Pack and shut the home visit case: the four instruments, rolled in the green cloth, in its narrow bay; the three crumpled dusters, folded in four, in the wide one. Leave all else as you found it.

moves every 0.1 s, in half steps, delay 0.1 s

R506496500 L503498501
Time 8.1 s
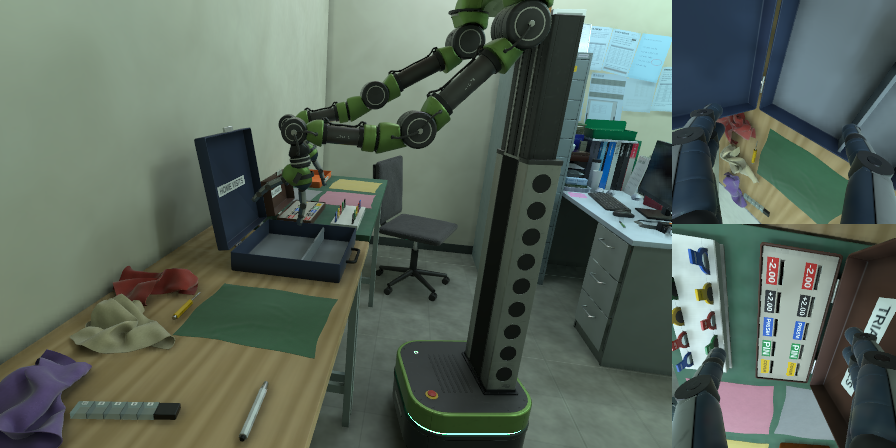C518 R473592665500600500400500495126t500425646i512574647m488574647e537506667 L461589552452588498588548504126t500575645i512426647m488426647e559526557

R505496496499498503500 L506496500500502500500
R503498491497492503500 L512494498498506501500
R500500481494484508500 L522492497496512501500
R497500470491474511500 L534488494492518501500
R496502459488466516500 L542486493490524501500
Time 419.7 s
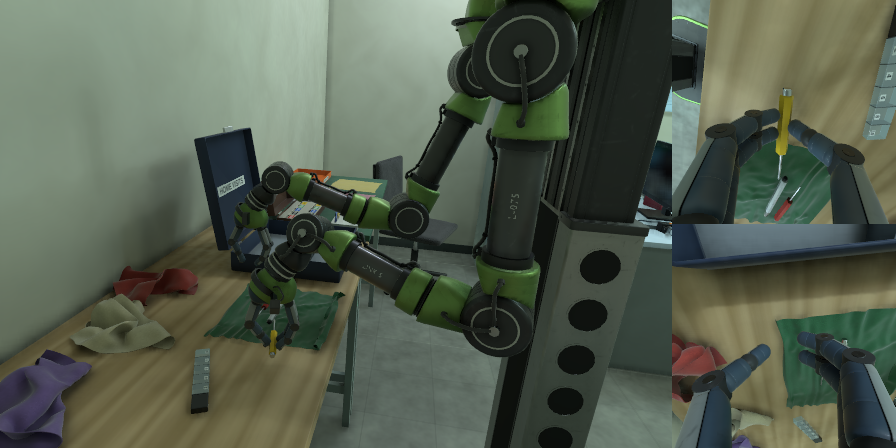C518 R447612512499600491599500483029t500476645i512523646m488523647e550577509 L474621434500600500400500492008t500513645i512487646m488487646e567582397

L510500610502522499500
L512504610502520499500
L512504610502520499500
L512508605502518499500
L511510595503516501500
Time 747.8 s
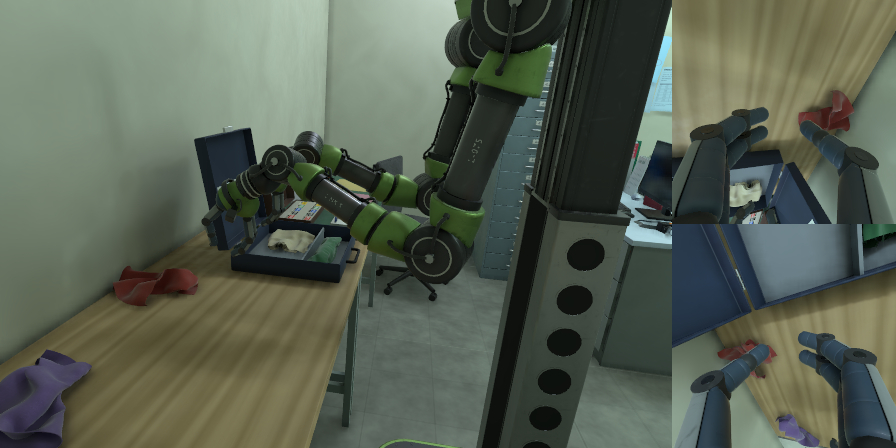C518 R451586521470595507587531462031t500475645i512524646m488524647e566565517 L442586467470594515405469502034t500526646i512475647m488475647e548564418

hold
hold
hold
hold
hold
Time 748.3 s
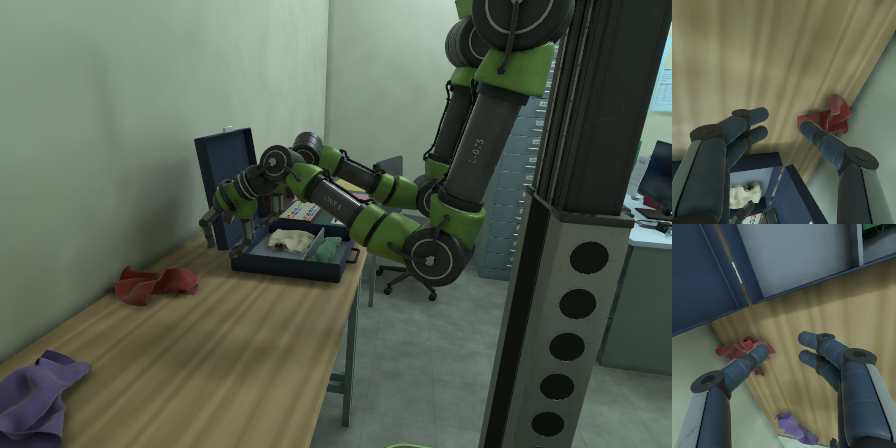C518 R451586521470595507587531462031t500475645i512524646m488524647e565565516 L442586467470594514405469502034t500526646i512475647m488475647e548564417

hold
hold
hold
R503498501e494508500 Le494508502
Re492516501 L503496501e493516504
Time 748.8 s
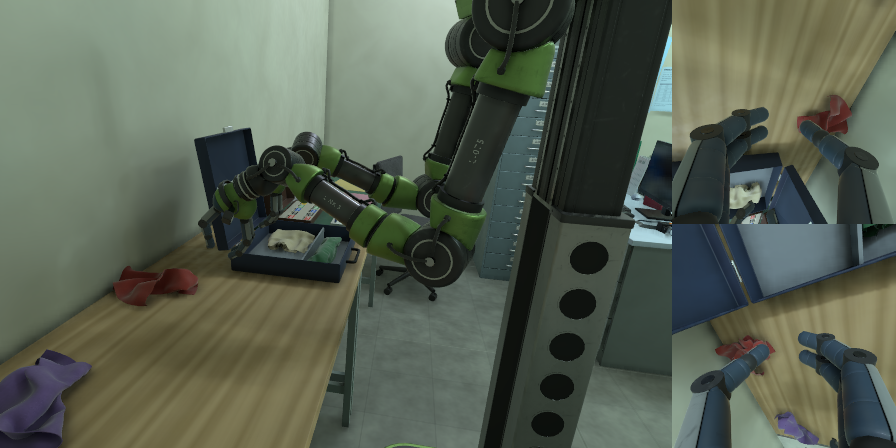C518 R451586520470595507587531462031t500475645i512524646m488524647e565565516 L442586466470594515405469502034t500526646i512475647m488475647e548565417

Re489522499 Le491522505
R502496499e487526500 Le489526506
Re485528499 Le489528506
Re483534499 Le485534507
Re480538498 Le484536509
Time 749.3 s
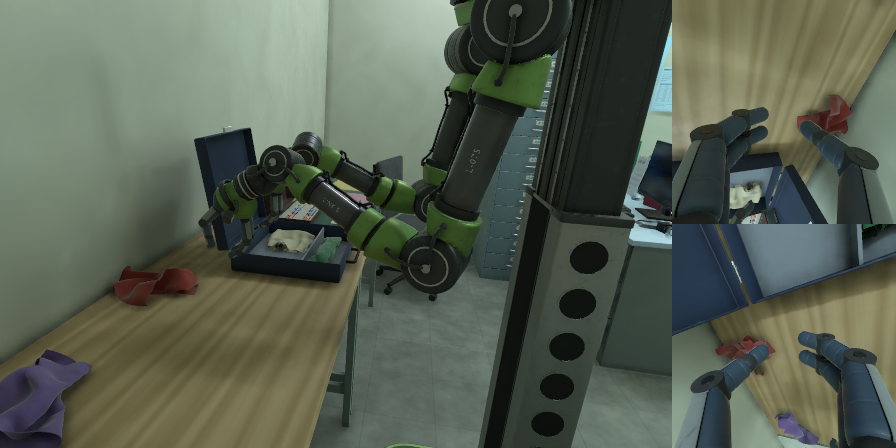C518 R451586520470595507587531462031t500475645i512524646m488524647e564569516 L442586466470594515405469502034t500526646i512475647m488475647e547568418

Re479542498 Le482540510
Re476544497 Le480544510
Re474546498 Le478546511
Re472548496 Le477548514
Re470548497 Le473548515
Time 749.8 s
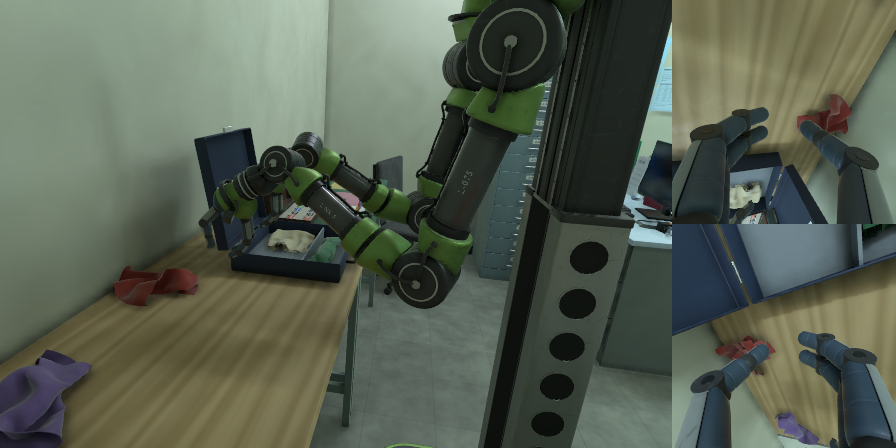C518 R451586520470595507587531462031t500475645i512524646m488524647e560577516 L442586466470594515405469502034t500526646i512475647m488475647e544577420

Re468548498 Le471548515
Re465548496 Le471548515
R502498499e465546496 Le469546516
Re463544497 Le469544516
Re463544497 Le469542516
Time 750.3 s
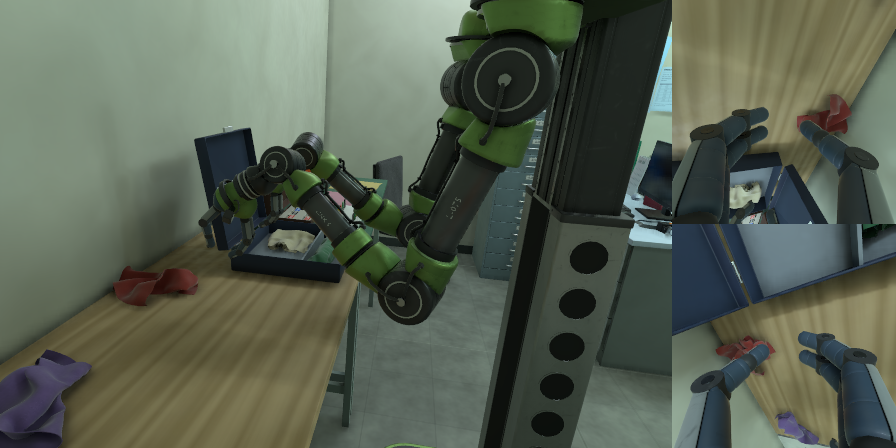C518 R451586520469595507587531462031t500475645i512524646m488524647e554587515 L442586466470594515405469502034t500526646i512475647m488475647e539587423

Re463542497 Le468542517
Re463542497 Le468542517
Re461540498 Le466540517
Re461540498 Le466540517
Re459538496 Le466538519
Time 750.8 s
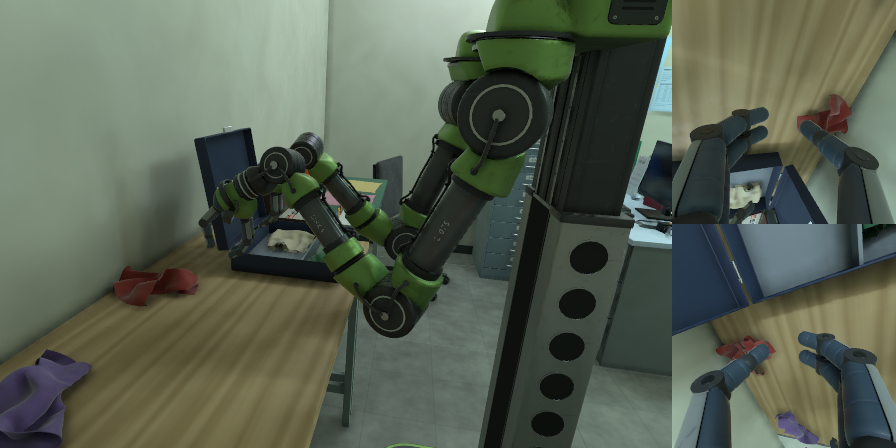C518 R451586520470595507587531462031t500475645i512524646m488524647e548596515 L442586466470594515405469502034t500526646i512475647m488475647e533595426

R502500499e459538496 L502500499e466538519
Re461534498 Le466534517
Re466530498 Le469530516
Re472522498 Le475522512
Re477518499 Le480518510
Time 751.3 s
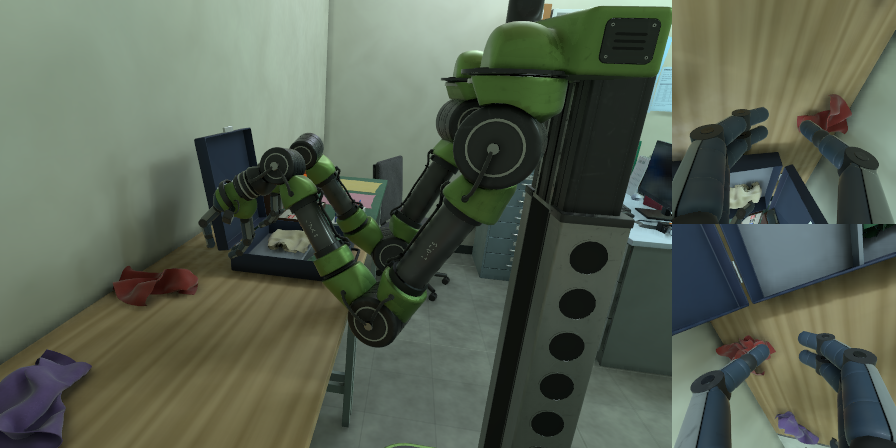C518 R451586520470595507587531462031t500475645i512524646m488524647e540603514 L442586466470594515405469502034t500526646i512475647m488475647e526603429

R502500499 L502500499
Re487512500 Le487512506
L502500499
hold
hold
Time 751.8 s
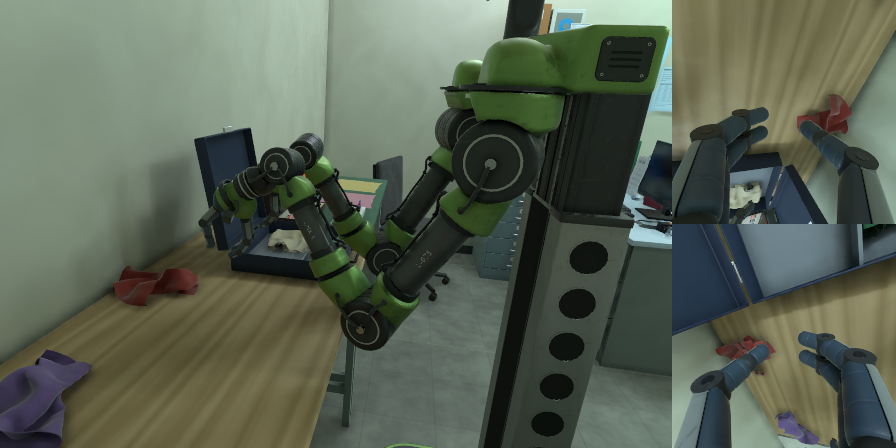C518 R451586520470595507587531462031t500475645i512524646m488524647e537606514 L442586466470594515405469502034t500526646i512475647m488475647e523606431

hold
R504500499 L496504501500498500500
L487510504499496503500
R504502499 L469518510497494503500
R504502499500502500500 L452528515497490505500
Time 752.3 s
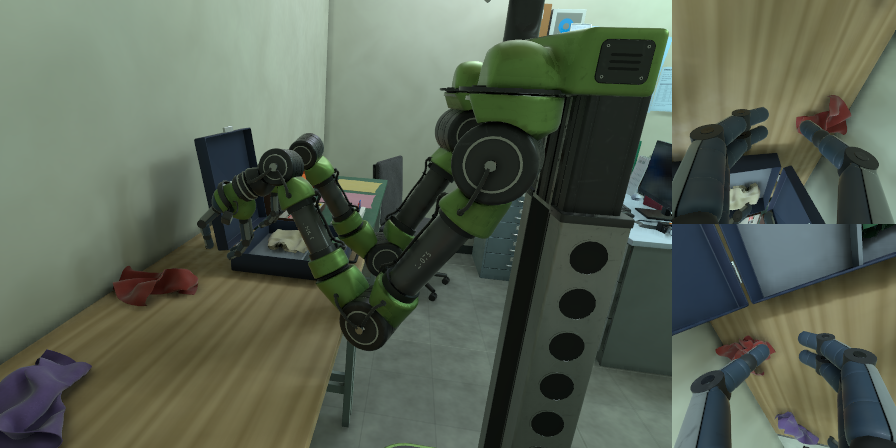C518 R451586520470595507587531462031t500475645i512524646m488524647e536606514 L440587466469594514405469501034t500526646i512475647m488475647e523606431

R503504497 L437536520495486506500
R503504497497504499500 L426542524494484508500
R505504496 L420546525494484508500
R506504498497504499500 L416548527494482508500
R506504498 L416548527494482508500
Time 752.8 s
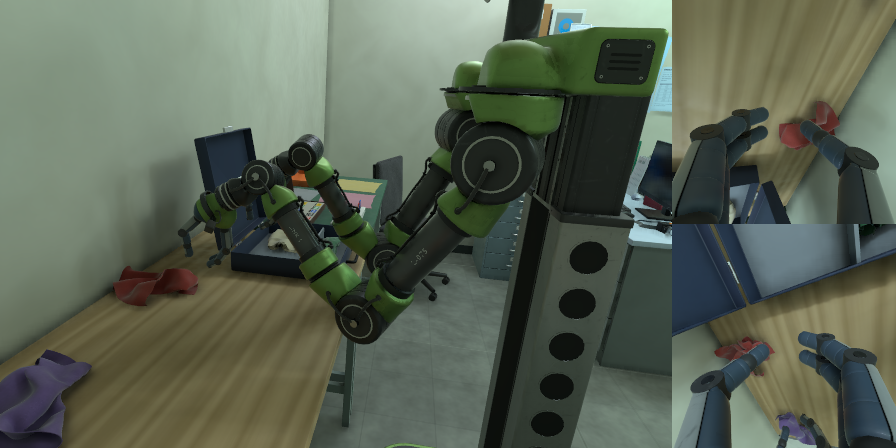C518 R451587520470595507587530460031t500475645i512524646m488524647e537607514 L427595471465593507406465493034t500526646i512475647m488475647e521604434

R505504496 L416546527492482509500
R503504497499502498500 L421546527492482509500
R503504497497504499500 L424544526494482508500
R504504499 L431542526494484508500
R506504498 L435540527494484506500
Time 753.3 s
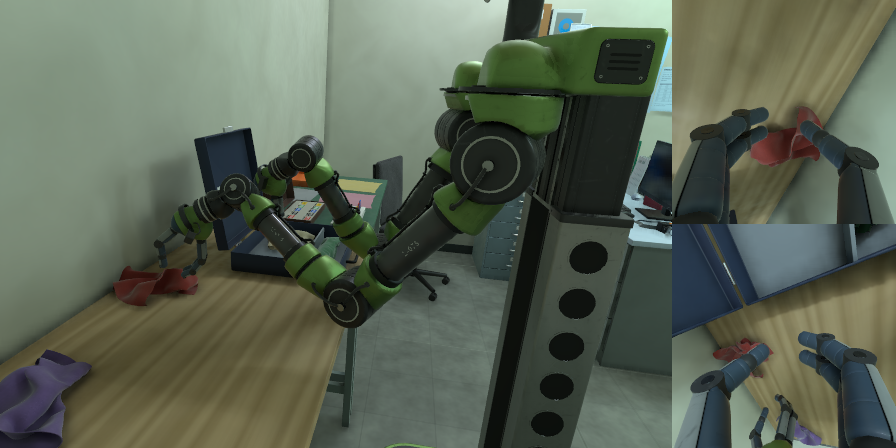C518 R452588519471596506586529458031t500475645i512524646m488524647e537607513 L410605476460592498410461483034t500526646i512475647m488475647e515599439

R505504496500502500500 L441538527494484506500
R505504496499504498500 L444534528495484506500
R505504496 L446534528495486506500
R505504496497504499500 L450534526495486506500
R505504496 L456536520495488506500
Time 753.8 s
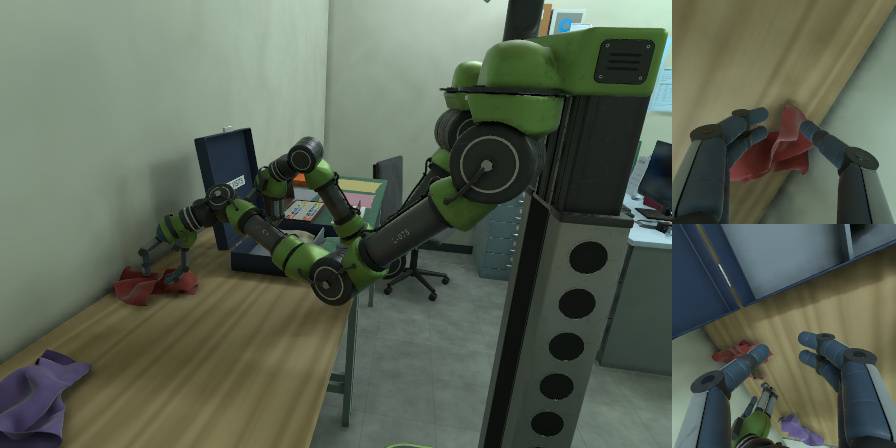C518 R452589519472596506586528456031t500475645i512524646m488524647e538607513 L397612481458590490413457475034t500526646i512475647m488475647e508590445

R505504496 L465534515497490503500
R505504496498502501500 L478534509499492503500
R505504496 L487532506499494503500
R505504496497504499500 L493532504
L494532502499496503500
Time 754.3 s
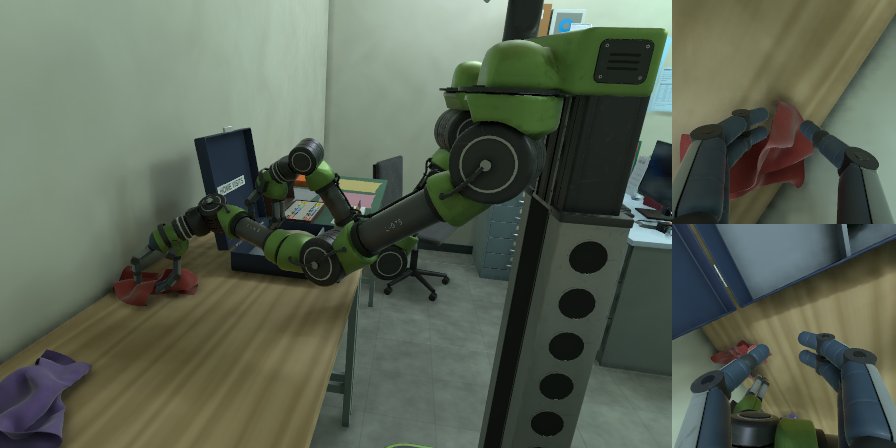C518 R453590518472596505585527455031t500475645i512524646m488524647e539608513 L391620484457589485416454471034t500526646i512475647m488475647e502582450

R505502496499504498500 L496530501
R503502497 L497526499501496502500
R503502497 L500520500
R503502497 L500514500
hold
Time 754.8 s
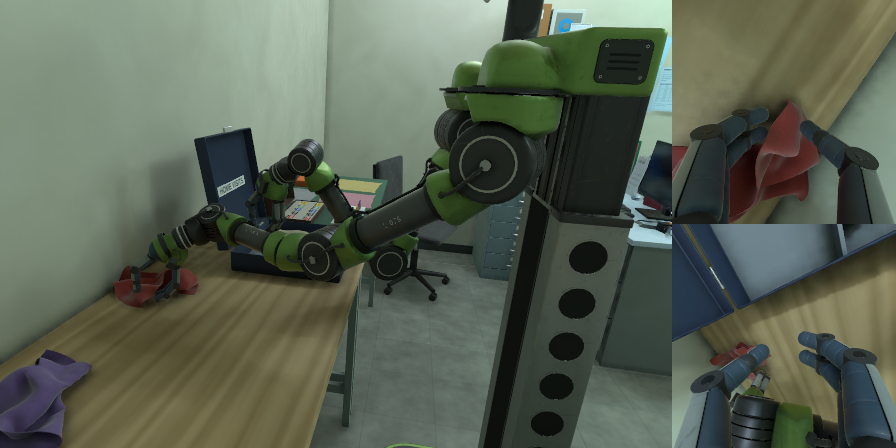C518 R453591518473596505584526453031t500475645i512524646m488524647e539608513 L390626485456588484417453469034t500526646i512475647m488475647e501580451

hold
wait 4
L503496497
R502498499
hold
hold
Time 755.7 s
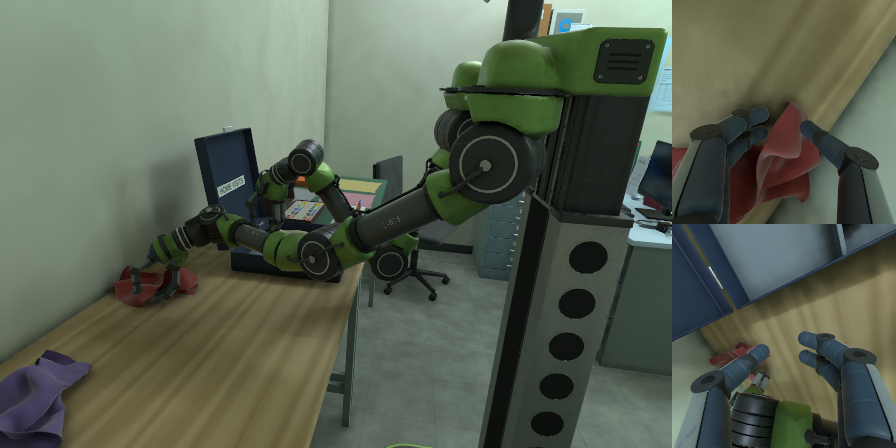C518 R454591518473596505584526453031t500475645i512524646m488524647e539608513 L390626485456588484417453469034t500526646i512475647m488475647e501580451

L499500498
L497500497
L492500494
L487498493
L485498492
L485500492
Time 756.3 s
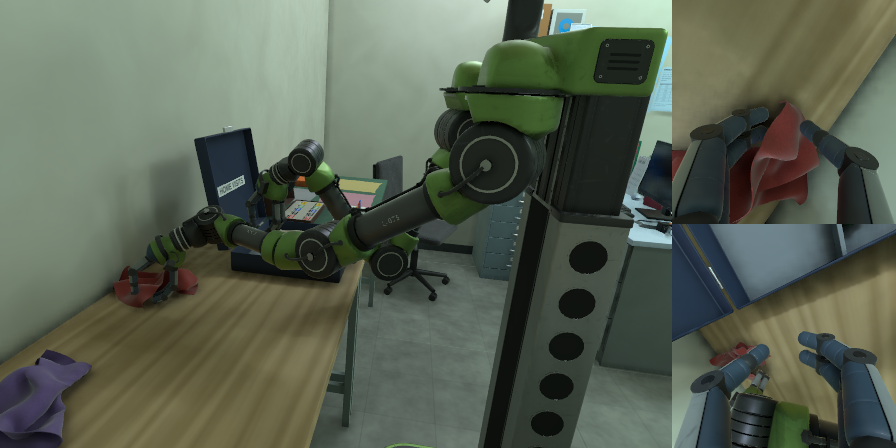C518 R454591518473596505584526453031t500475645i512524646m488524647e539608513 L388626484456588484417453469034t500526646i512475647m488475647e500579451

L487500492
L491500492
L496498495
hold
hold
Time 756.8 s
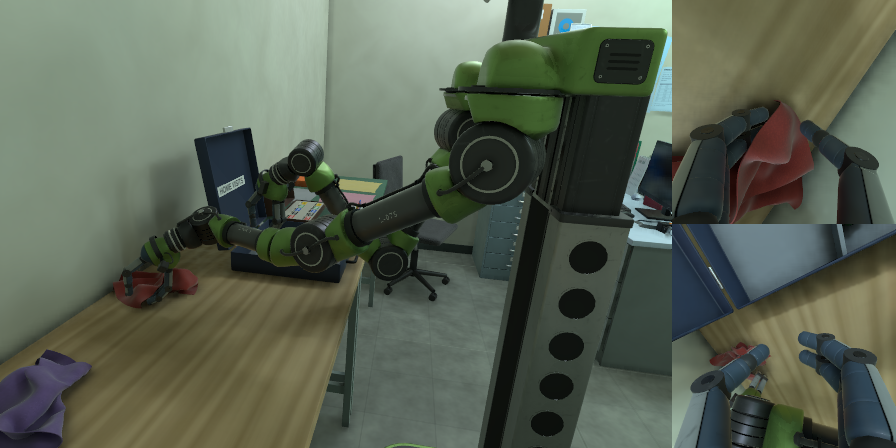C518 R454591518473596505584526453031t500475645i512524646m488524647e539608513 L385627483456588484417453469034t500526646i512475647m488475647e497576451

hold
L504500499t500496500i500504500m500505500
Lt500495500i500505500m500506500
L504502499t500495500i500505500
L504502499t500495500i500505500m500506500
L506502498t500495500i500505500m500506500
L506502498t500495500i500505500m500506500
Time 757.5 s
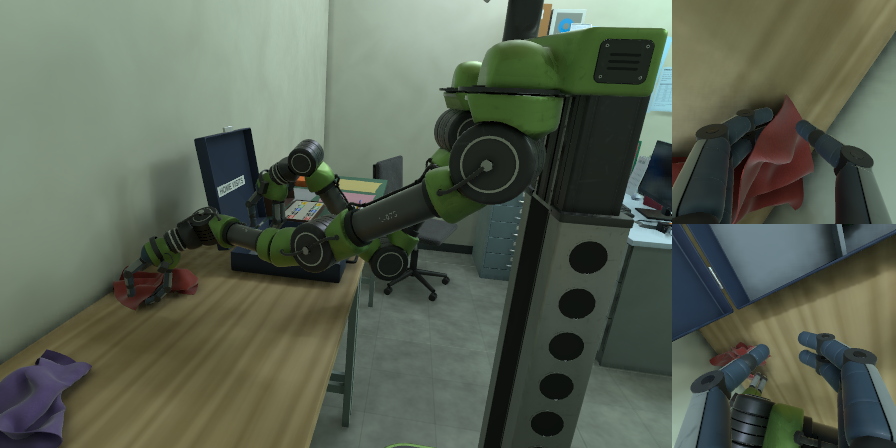C518 R454591518473596505584526453031t500475645i512524646m488524647e539608513 L386627483456588484417453469023t500521646i512480647m488481647e497576451

Lt500495500i500505500m500506500
L504502499t500495500i500505500m500506500
L504502501t500495500i500505500m500506500
Lt500495500i500505500m500506500
L506500498t500495500i500505500m500506500
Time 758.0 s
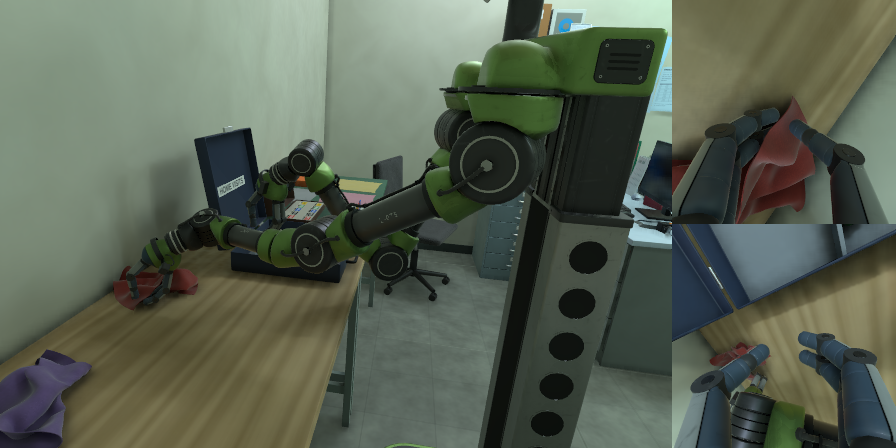C518 R454591518473596505584526453031t500475645i512524646m488524647e539608513 L386628483456588484417453469008t500514646i512487647m488489647e498576451

L506500498t500495500i500506500m500506500
Lt500495500i500506500m500506500
Lt500495500i500506500m500506500
Lt500494499i500507499
Lt500497499i500503499m500505498
Lt500485493i500512494m500514493
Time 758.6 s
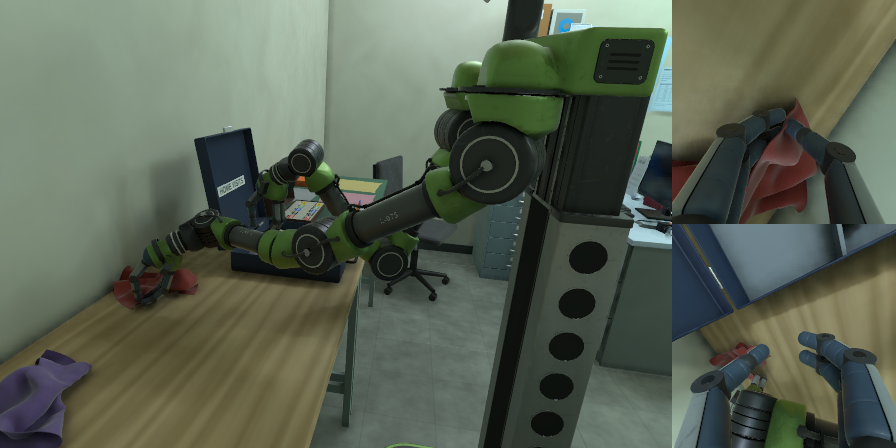C518 R454591518473596505584526453031t500475645i512524646m488524647e539608513 L387629483456588484417453469000t500508647i512494648m488495649e498577451

Lt500475485i500520489m500522487
Lt500468478i500526485m500527483
Lt500469479
Lt500470480
Lm500526485
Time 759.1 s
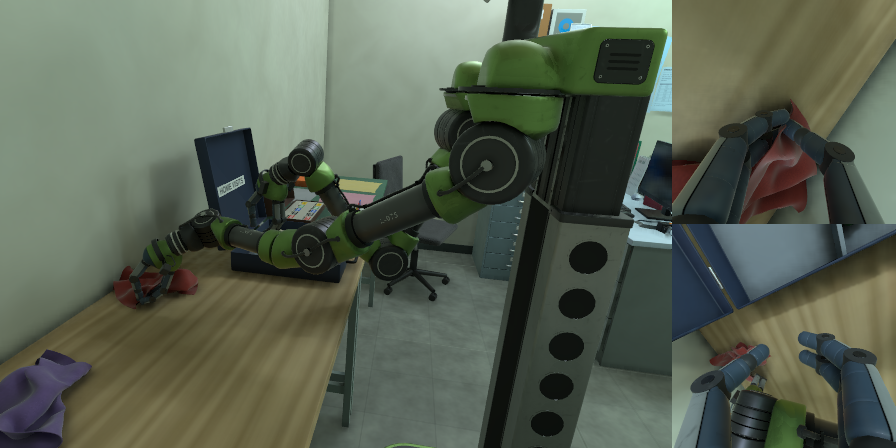C518 R454591518473596505584526453031t500475645i512524646m488524647e539608513 L386629483456588484417453469000t500506645i512497646m488498647e498577451

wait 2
L503496497
L505492496501502502500
L507486496
L506480494503504501500
L508476493504506501500
L511474488504508501500
L514470485504510501500
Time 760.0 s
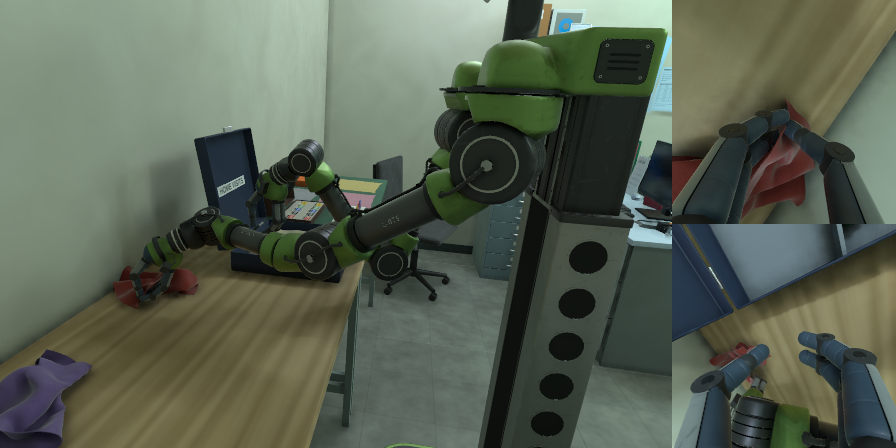C518 R454591518473596505584526453031t500475645i512524646m488524647e539608513 L387626483455588486417453470000t500506645i512497646m488498647e500580449

L519468479504512501500
L521466474504514501500
L524466469507514502500
L525466465506516500500
L526468464506516500500
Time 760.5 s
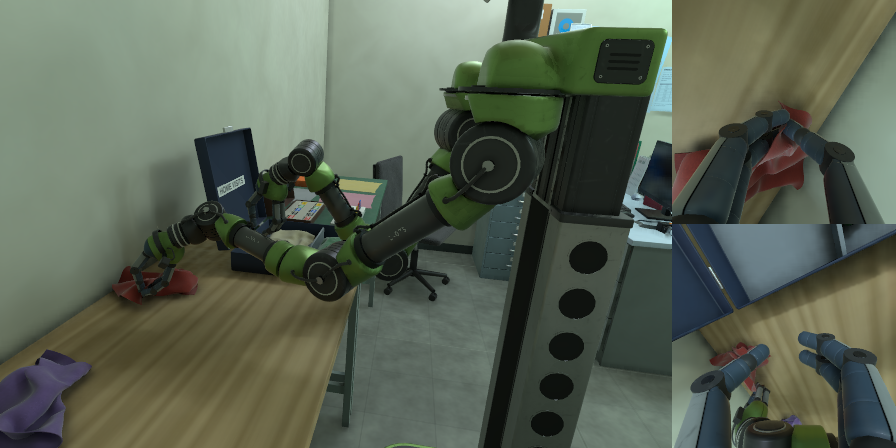C518 R454591518473596505584526453031t500475645i512524646m488524647e539608513 L391620478454588493415454476000t500506645i512497646m488498647e506591442

L526468464506516500500
L528472462506516500500
L529474459506516500500
L531478459506514498500
L534482456505514496500
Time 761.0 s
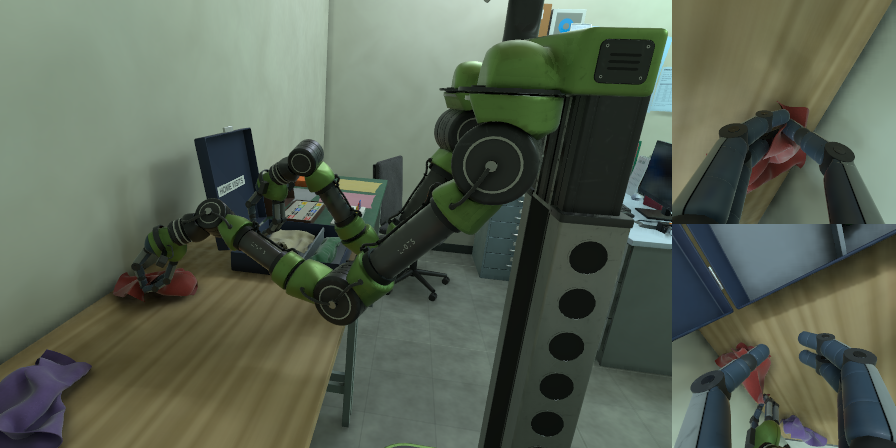C518 R454591518473596505584526453031t500475645i512524646m488524647e539608513 L395614472454589502413455483000t500506645i512497646m488498647e511597436

L536486455505514496500
L535488453505512496500
L535488453505512496500
L535488453505512496500
L536488455505512496500
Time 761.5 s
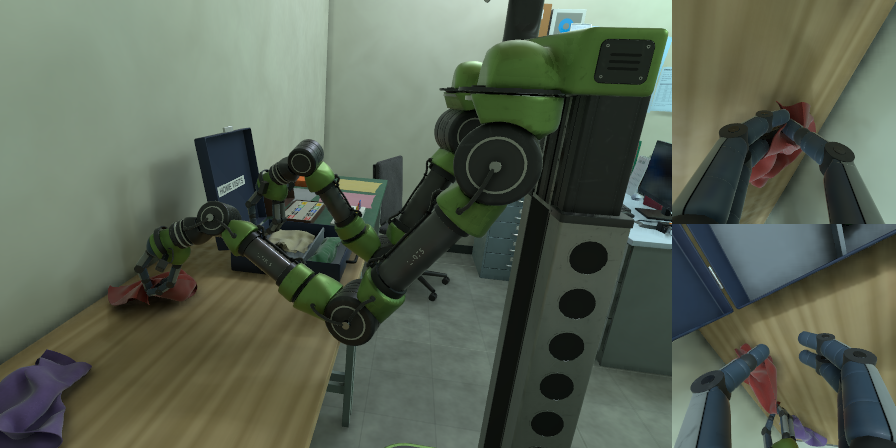C518 R454591518473596505584526453031t500475645i512524646m488524647e539608513 L402612463456589509410457489000t500506645i512497646m488498647e516603429

L533490458503512497500
L528492464503510497500
L521494474504508499500
L515496483
hold
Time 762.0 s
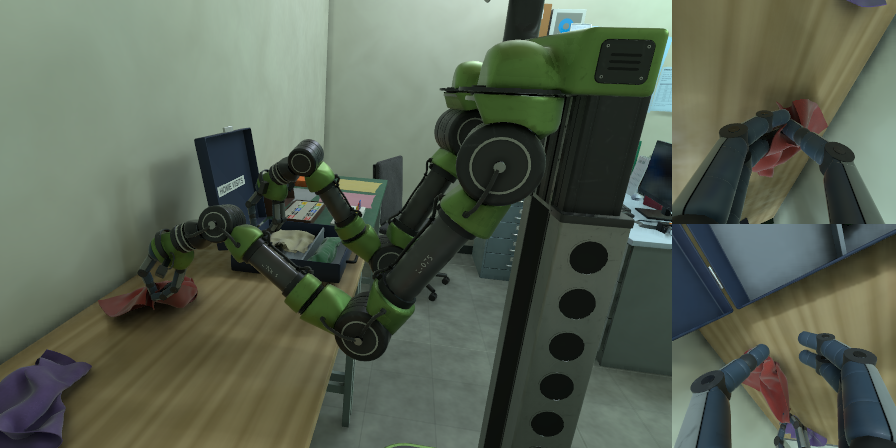C518 R454591518473596505584526453031t500475645i512524646m488524647e539608513 L408610455459590515409459495000t500506645i512498646m488498647e521606423

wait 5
L501498502
hold
hold
L503498501
hold
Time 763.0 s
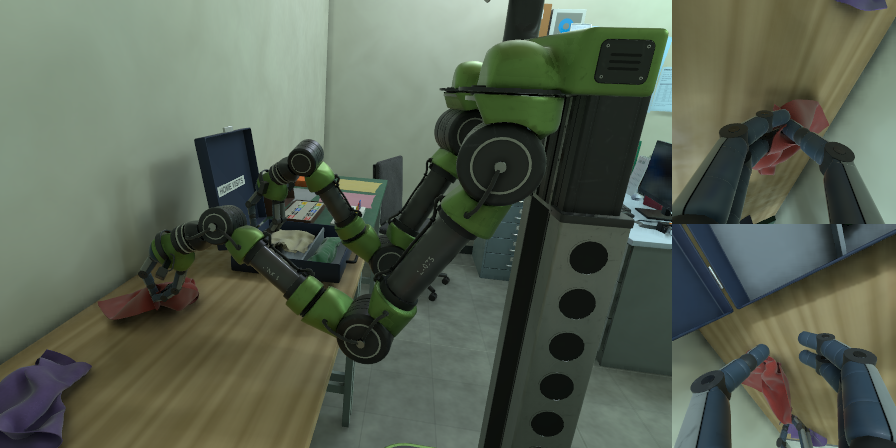C518 R453591518473596505584526453031t500475645i512524646m488524647e539608513 L409610454459590516409459495000t500506645i512498646m488498647e521607423

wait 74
R504498499498500501500 L506494498
R506498500 L509486495
R508500499496502501500 L517474493499500503500
R510500499495502504500 L524462488499498504500
R512500498493502504500 L533450485500498506500
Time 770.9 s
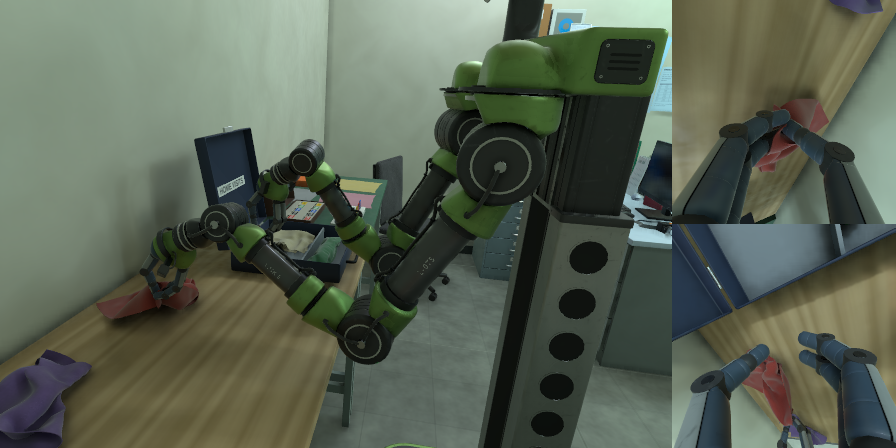C518 R454591518473596504584526452031t500475645i512524646m488524647e539608513 L410608454459590515409459496000t500506645i512498646m488498647e521607423

R515500500491500505500 L538442482500496506500
R516500499489500506500 L540438481500496506500
R516502499489500506500 L540436481498496507500
R516500499490500507500 L539434485498498507500
R515500500492502507500 L541434489500498506500
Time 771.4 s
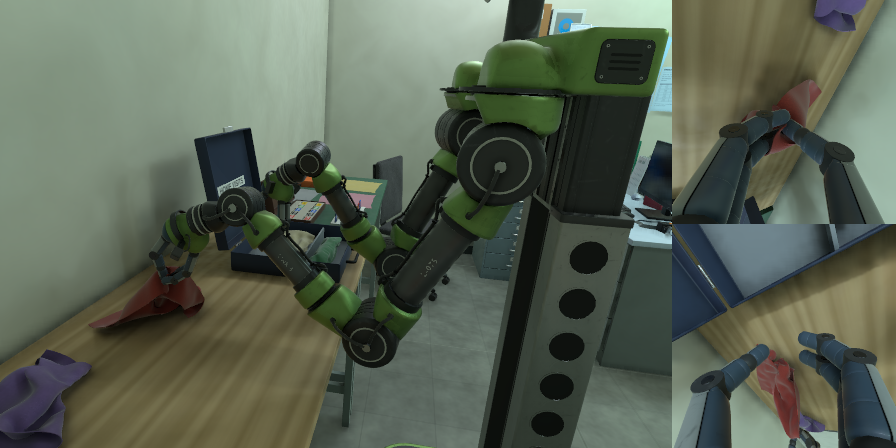C518 R457592517469595497583526450031t500475645i512524646m488524647e543610514 L418595450453587514412454493000t500506645i512498646m488498647e524608422

R516500499492502507500 L541434496500498506500
R516502499491502505500 L542434499
R516502499489500506500 L540432502499498504500
R516502499489500506500 L541432504499498504500
R516500499490500507500 L539432504500498506500
